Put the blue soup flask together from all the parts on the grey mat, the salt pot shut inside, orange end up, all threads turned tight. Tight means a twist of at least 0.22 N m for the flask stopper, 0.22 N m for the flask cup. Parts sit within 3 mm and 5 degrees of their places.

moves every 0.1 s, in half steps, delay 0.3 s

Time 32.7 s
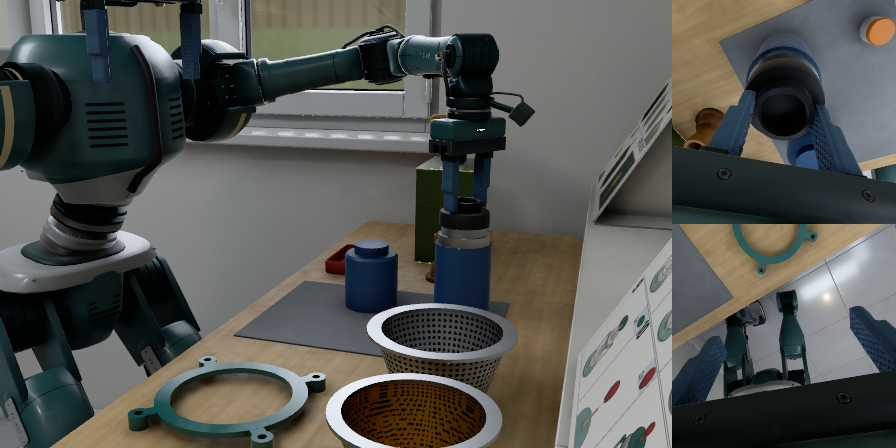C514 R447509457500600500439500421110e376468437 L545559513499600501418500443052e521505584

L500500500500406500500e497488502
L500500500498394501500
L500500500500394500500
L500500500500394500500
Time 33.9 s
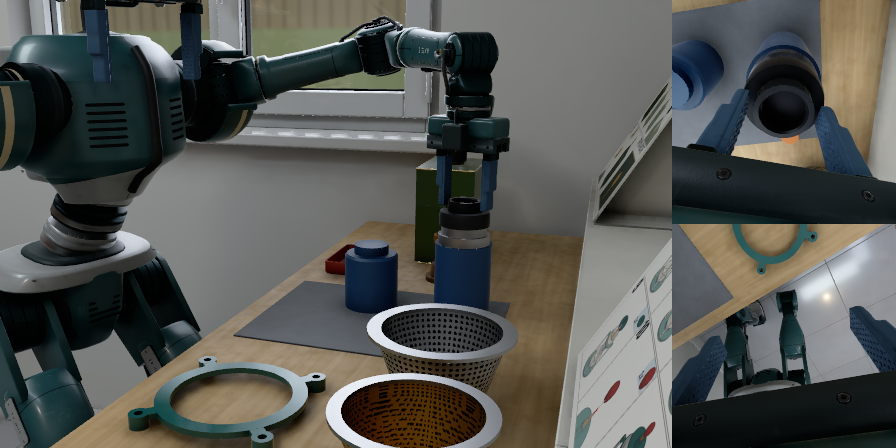C514 R447509457500600500439500421110e376469438 L546559513500600500581500442060e520501584

L499500498500394500500
L500500500498394501500
L500500500500394500500
L500500500500392500500e495482496
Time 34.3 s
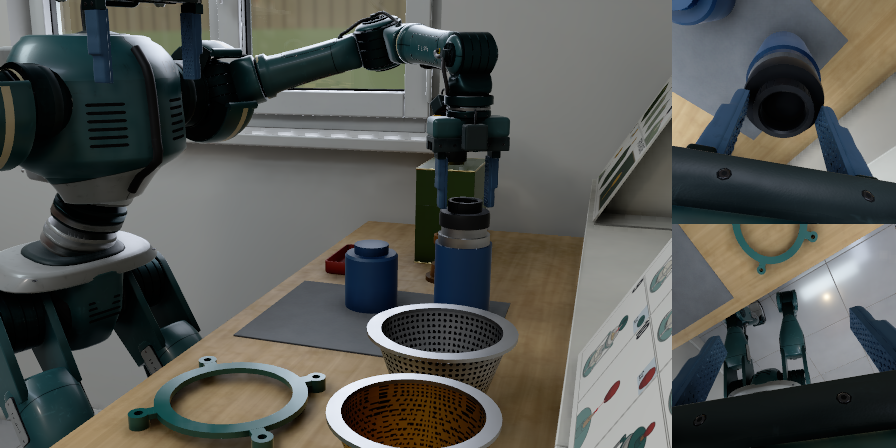C514 R447509457500600500439500421110e376469438 L546559513500600500598500520060e520498584

L500500500500394500500
L500500500500394500500
L500502500500394500500
L500500500498392501500
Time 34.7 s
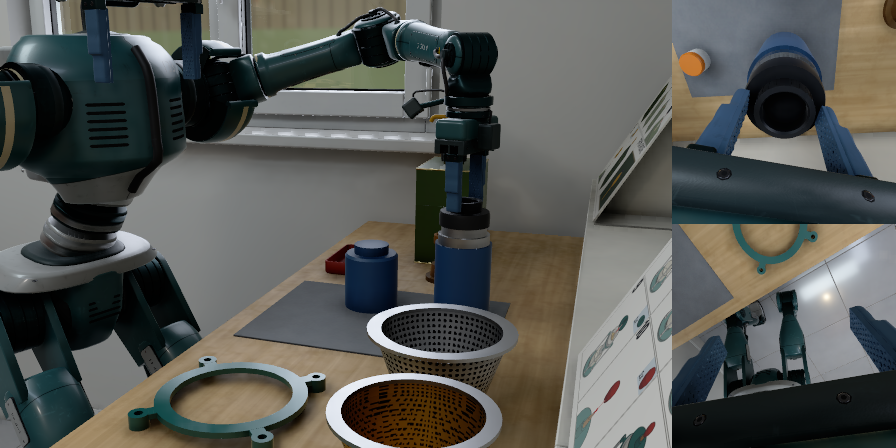C514 R447508457500600500439500421110e376468438 L545559513500600500552500586060e519496584

L500498500498394501500
L500498500500394500500e492480493
L499500498501394502500
L499500498500392500500
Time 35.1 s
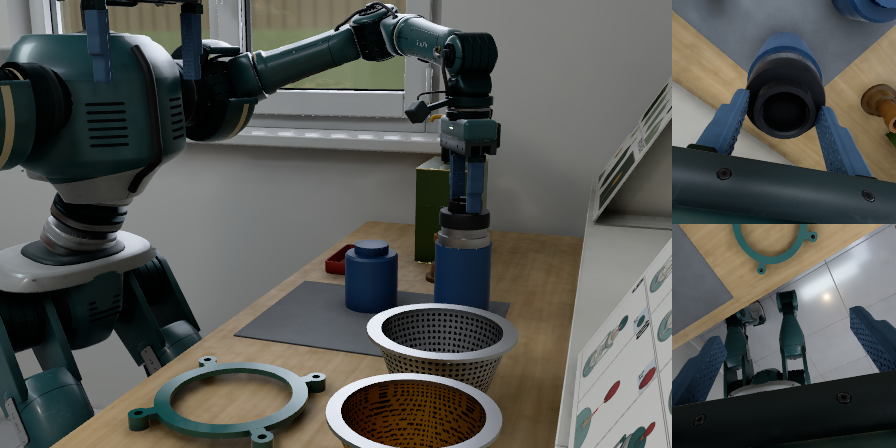C514 R447509457500600500439500421110e376468437 L545559513500600500473500596060e518494583

L500502500500398500500
L500500500498416501500
L501498502500438500500
L500500500500468500500
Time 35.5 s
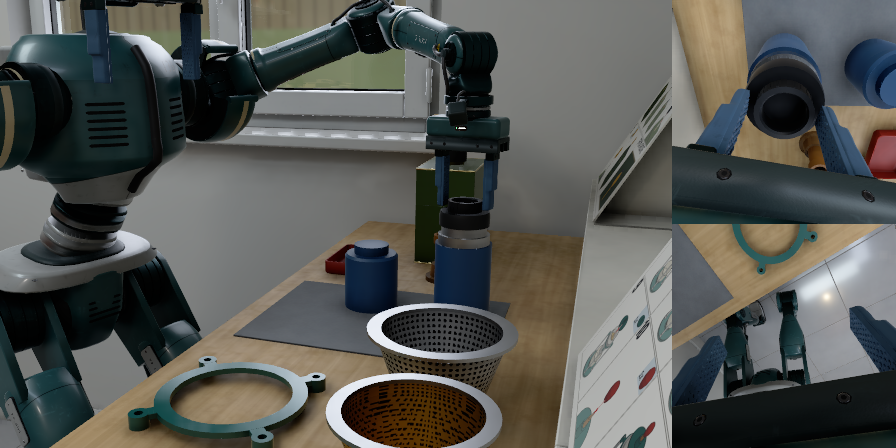C514 R447509457500600500439500421110e376468437 L545559513500600500411500546060e517490582

L500500500500490500500
L500500500
hold
L500500500500502500460
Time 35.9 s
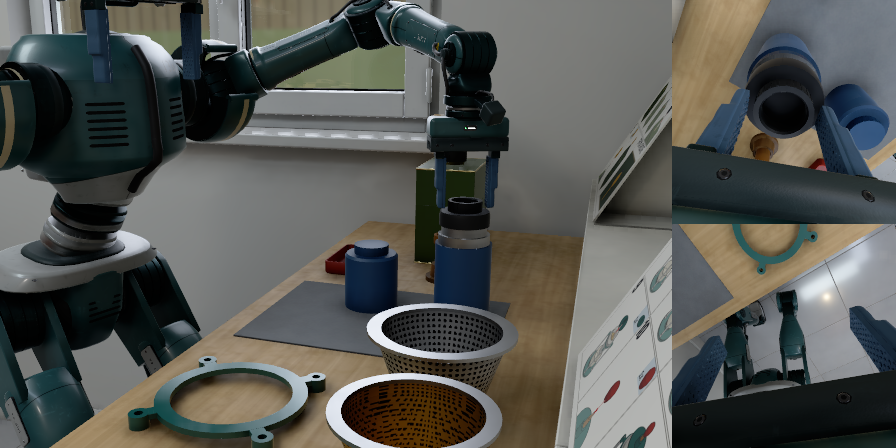C514 R447509457500600500439500421110e376468437 L545559513500600500400500501060e516489581

L501504502500502500460
L501508502500504500460
L500512503501516502490
L499518506502534503490
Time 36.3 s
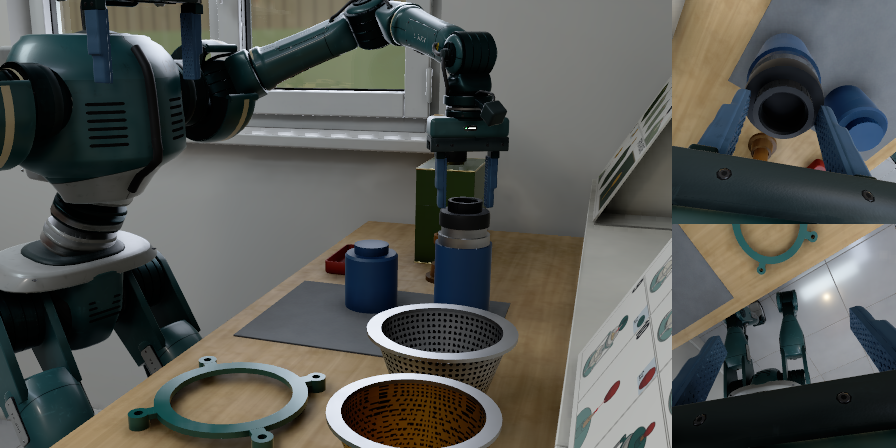C514 R447509457500600500439500421110e376468437 L545559513500600500400500500054e516489581

L499518506502564503490
L499520506502588503500
L499520506502600503500
L499520506502602503500e506516501
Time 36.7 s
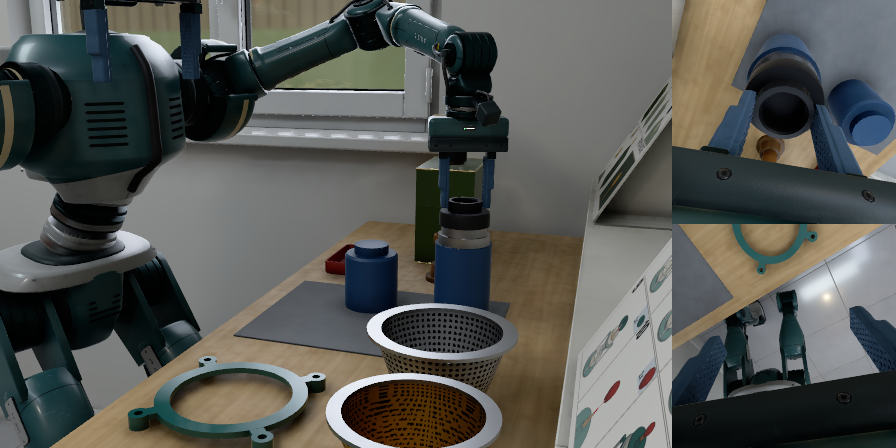C514 R447508457500600500439500421110e376468437 L545559513500600500400500509049e516489582

L499520506502602503500e506514501
L499520506502600503500e505516504
L501520504501602502500
L501520504501604502500
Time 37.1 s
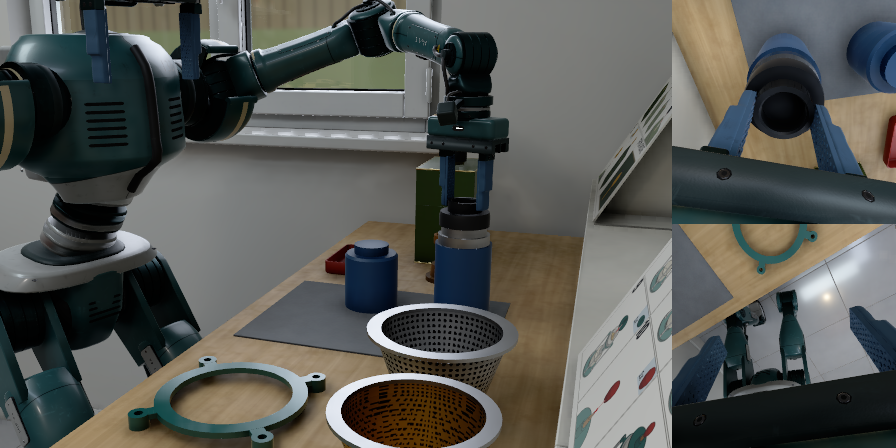C514 R447509457500600500439500421110e376468437 L545559513500600500434500575049e518492583

L501520504501602502500
L501520504501602502500
L501520504501602502500
L501520504501602502500
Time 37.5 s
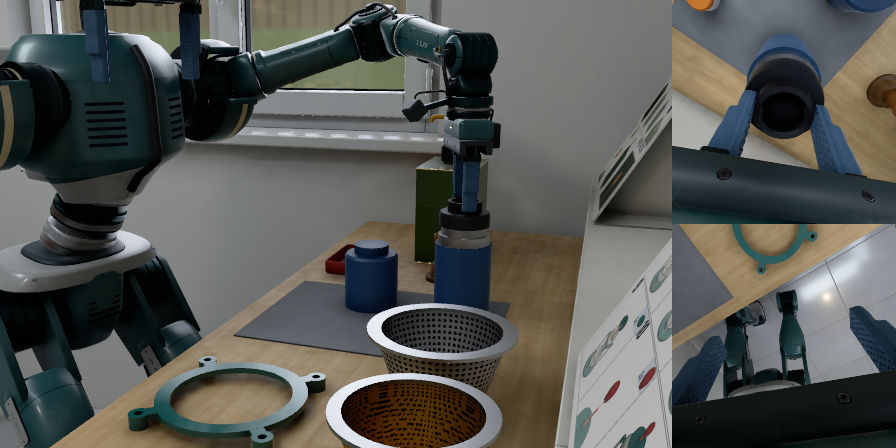C514 R447509457500600500439500421110e376468437 L545559513499600500505500600049e519495583

L501520504501600502500e503510500
L501520504501602502500
L500520503501604502500
L500520503501604502500
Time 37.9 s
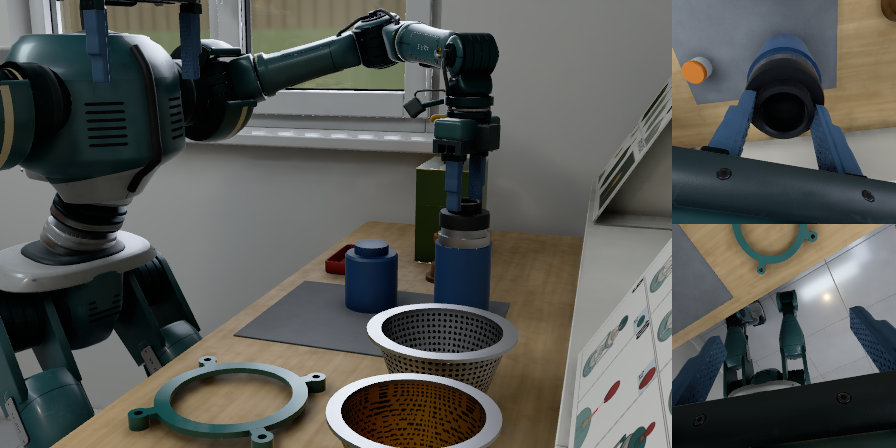C514 R447509457500600500439500421110e376468437 L545559514499600500566500575049e520498584

L500520503500602503500
L500520503500602503500
L500520503501602502500
L498520504501604502500e503510500
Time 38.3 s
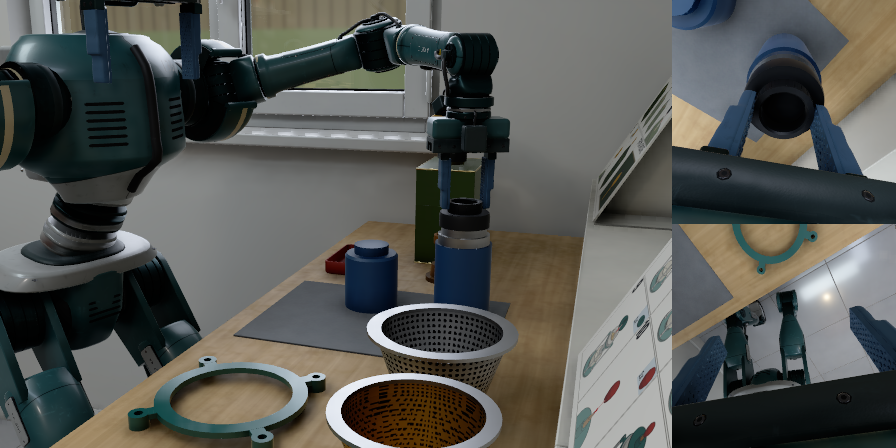C514 R447509457500600500439500421110e376468437 L545559514499600501600501498049e520499584

L498520504501602502500e501506504
L498520504501604502500
L498520504500604503500
L498520504501602504500
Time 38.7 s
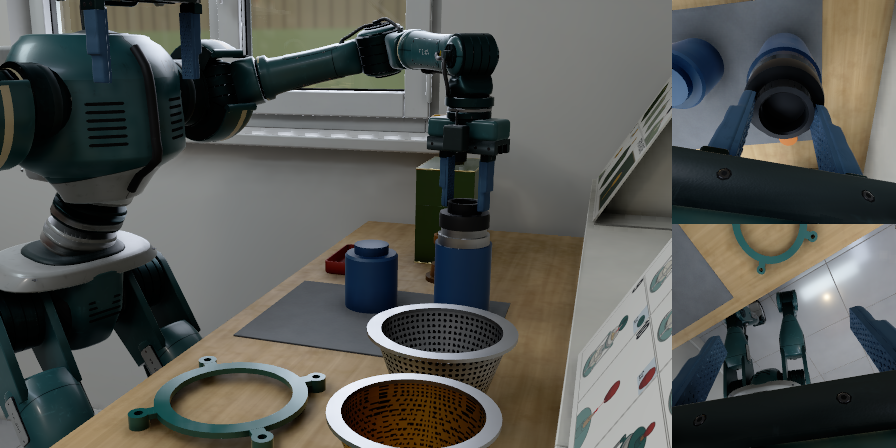C514 R447509457500600500439500421110e376468437 L546559514500600500571501429049e520501584

L498520504501602502500
L498520504501604502500
L499522506501602502500
L499520506502598503500e501508502
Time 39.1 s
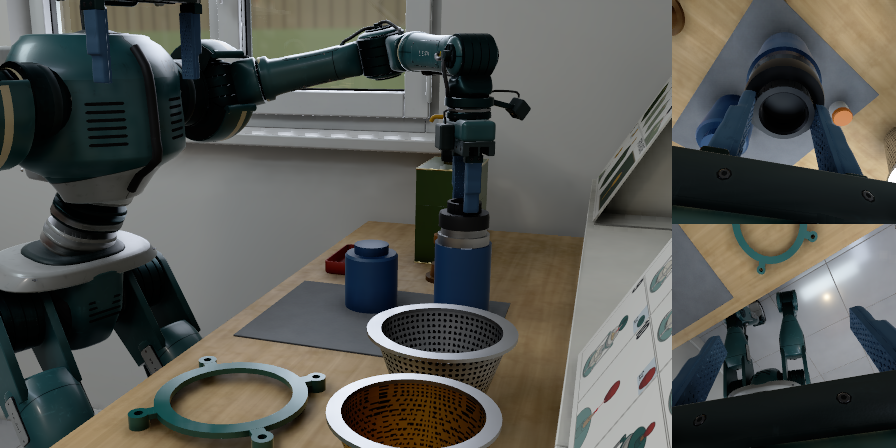C514 R447509457500600500439500421110e376468437 L546559514499600500501500400049e521503585

L500516503501576502500
L500514503501550502500
L500512503501526502500
hold
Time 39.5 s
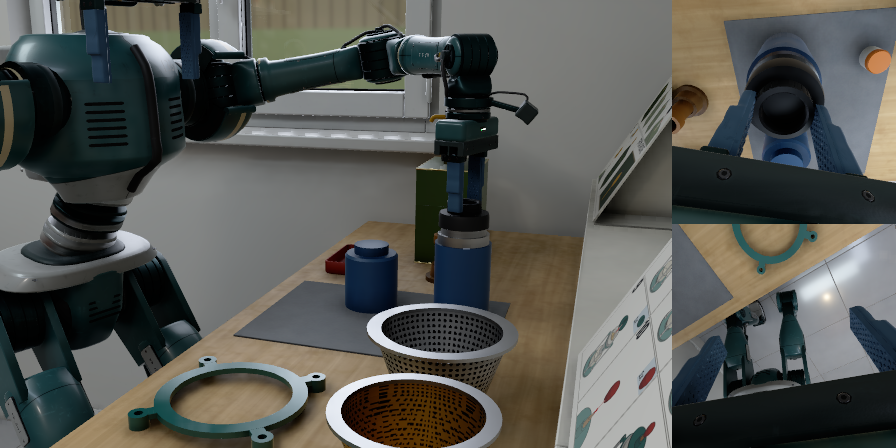C514 R447508457500600500439500421110e376468437 L545559513500600500439500421049e521504585

hold
L501506504501500502511
L501502504501498502500
L500502503498486501500
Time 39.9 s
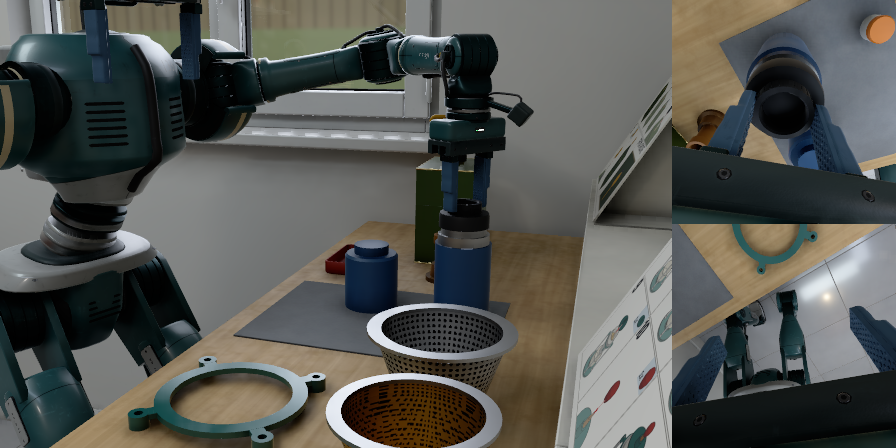C514 R447509457500600500439500421110e376468437 L545559513500600500417500444049e521505585

L498498497497466500500
L498498497499434498500
L499500498500408500500
L500502500500396500500e497490500
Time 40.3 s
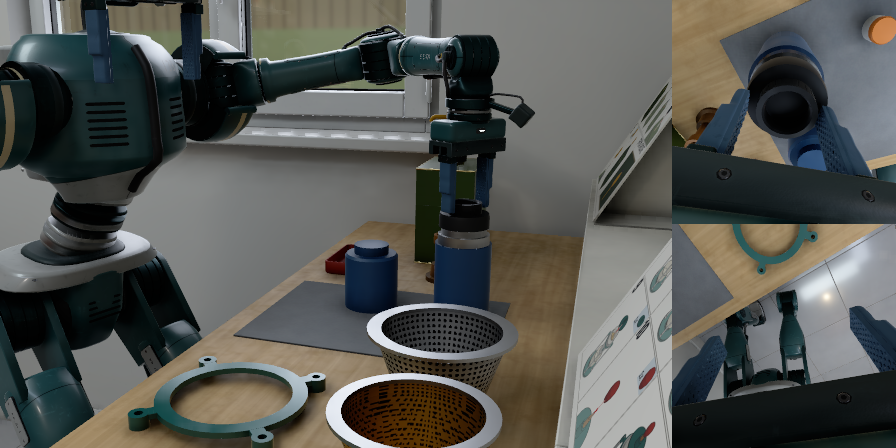C514 R447509457500600500439500421110e376468437 L546559514499600500420500441060e521505585

L500500500500394500500
L500500500498394501500
L500500500498392501500
L501500502501392502500e498488497
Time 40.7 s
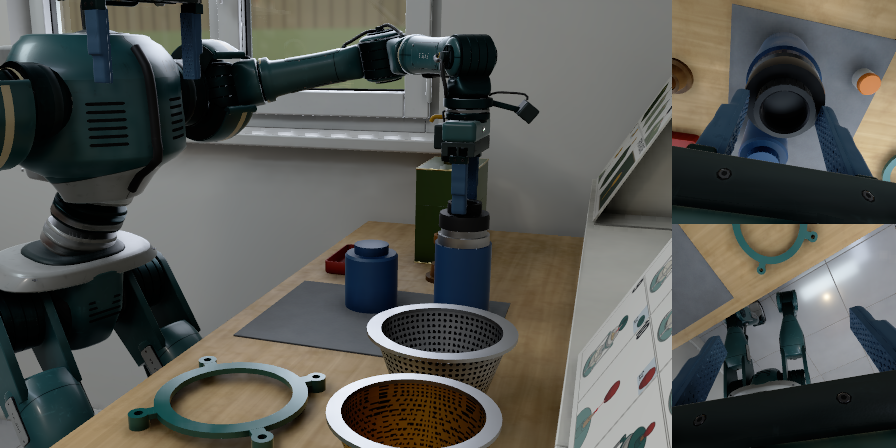C514 R447509457500600500439500421110e376468437 L545559513500600500471500404060e521504585

L500500500501394502500
L500500500500392500500
L500500500498392501500
L500500500498392501500e497488500
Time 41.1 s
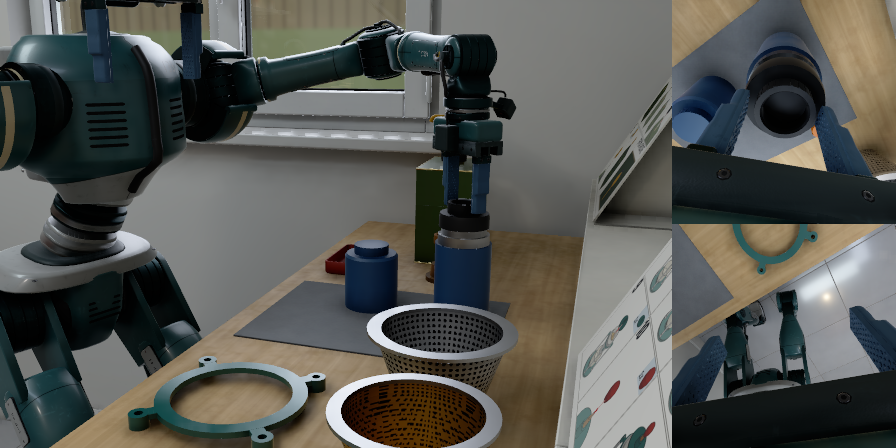C514 R447508457500600500439500421110e376468438 L545559514500600500550500413060e521502585

L500502500500394500500
L499500498500394500500
L500500500500392500500
L500500500500392500500
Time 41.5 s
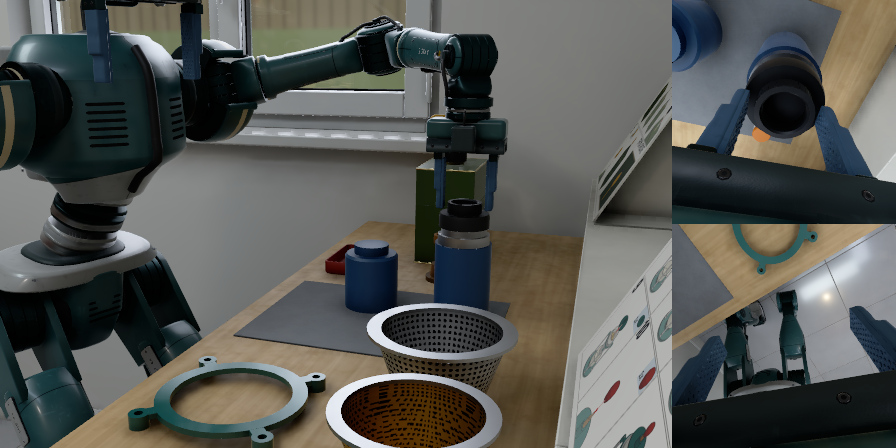C514 R447509457500600500439500421110e376468437 L545559514500600499598500478060e520500585

L500500500500394500500e496486495
L500500500498394501500
L502500499498392501500
L500500500501392502500
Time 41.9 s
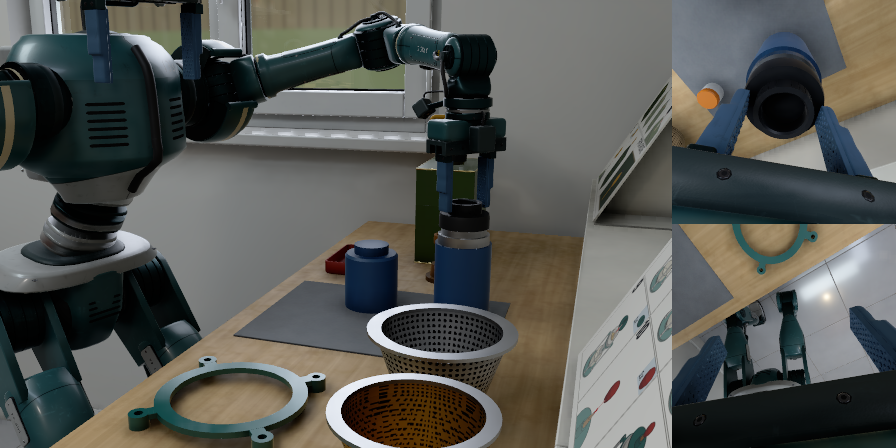C514 R447509457500600500439500421110e376468437 L545559514500600500582500557060e520498585

L499500498501394502500e494484495
L500500500500394500500
L500500500498392501500
L500500500498394501500
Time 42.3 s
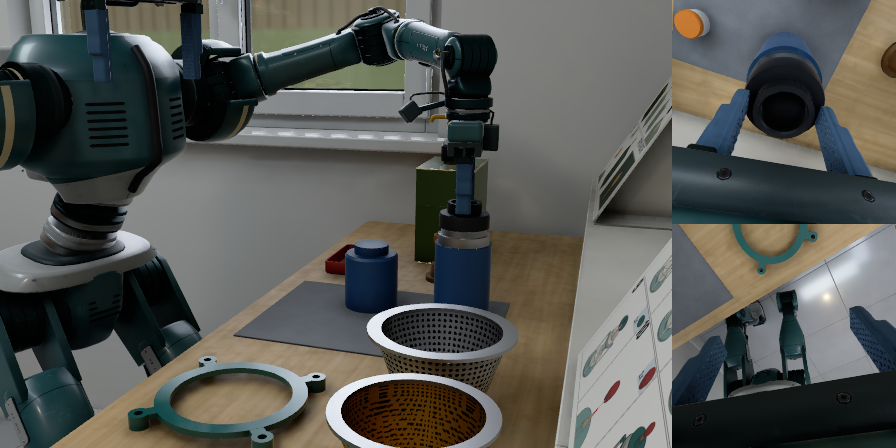C514 R447509457500600500439500421110e376468437 L545559513500600500514500599060e519496584

L500500500501392502500
L499498498501392502500e493482491
L500500500500396500500
L500500500500414500500
